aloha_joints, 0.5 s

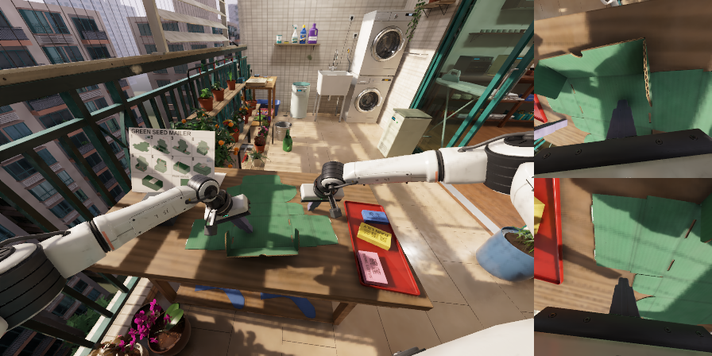R joints 94 54 -119 98 -117 54 -107, 554 -339 843, 39 -11 -91, 28 96 0, 0. L joints 72 8 -87 65 -96 60 -139, 536 -84 837, 8 -41 -91, 26 89 -38, 0. Torso joints 383. Base. Head -18 38. Camera 149 -26 1365, 75 -24 -61, -31 -95 0
[1.260, 0.135, -1.523, 1.140, -1.679, 1.053, -2.430, 0.00, 1.641, 0.941, -2.083, 1.706, -2.035, 0.943, -1.864, 0.00, 0.383, 0.000, 0.000, 0.000, -0.314, 0.665]

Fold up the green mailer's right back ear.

[1.236, 0.120, -1.542, 1.109, -1.688, 1.046, -2.440, 0.00, 1.613, 0.885, -2.075, 1.672, -2.039, 0.942, -1.834, 0.00, 0.382, 0.000, 0.000, 0.000, -0.312, 0.664]
